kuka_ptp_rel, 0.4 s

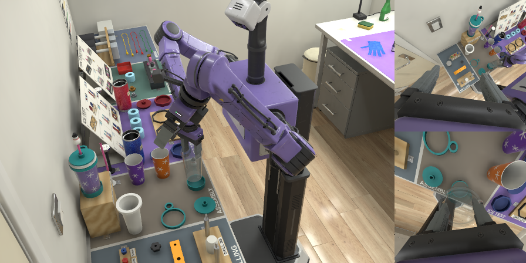R joints 129 18 62 128 95 69 41, 306 -19 994, 0 0 -100, 56 -83 0, 55. L joints 153 59 78 69 62 148 -80, 437 390 1440, 39 -33 -86, -67 -74 -2, 94. Torso joints 786. Base. Camera 547 1139 2019, -18 -77 -62, -96 27 -6

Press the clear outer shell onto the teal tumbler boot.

R: PTP_REL {A1 -0.64, A2 -0.45, A3 -0.64, A4 0.61, A5 -1.30, A6 -1.14, A7 -0.36}
R: GRIP(67.3)
L: PTP_REL {A1 0.13, A2 0.06, A3 0.03, A4 0.19, A5 -0.03, A6 0.09, A7 0.09}
